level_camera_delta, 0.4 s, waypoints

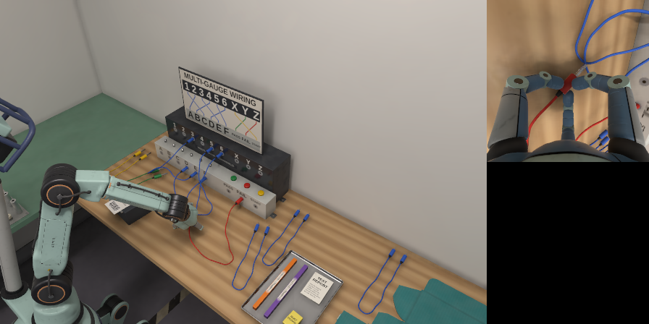R -232 1162 1016, 6 86 50, 90 -26 35, 15, tips 0 -16 132, 13 8 131, -13 8 132. Base. Camera 1186, -2 65 76, 100 3 0

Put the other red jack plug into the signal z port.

R527449464508514499485t500506497i496498498m507493495 B500500500
